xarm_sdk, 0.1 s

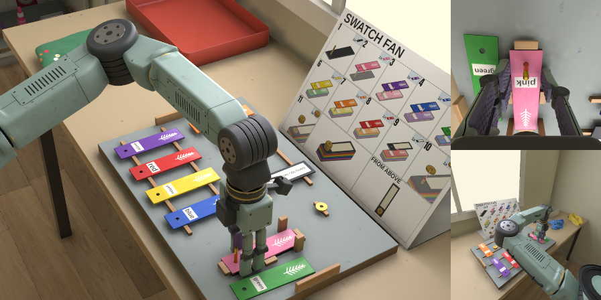R 533 -402 43, 1 -1 -100, 26 96 0, 39. Base. Camera -49 -916 903, 56 54 -63, 70 -71 1
arm.set_servo_cartesian([532.8, -402.3, 43.2, -179.7, 0.5, 164.8])
arm.set_gripper_position(275)
base.move(0.0, 0.0, 0.0)

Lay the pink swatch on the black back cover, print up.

arm.set_servo_cartesian([532.8, -402.4, 43.2, -179.7, 0.5, 164.8])
arm.set_gripper_position(347)
base.move(0.0, 0.1, 0.0)
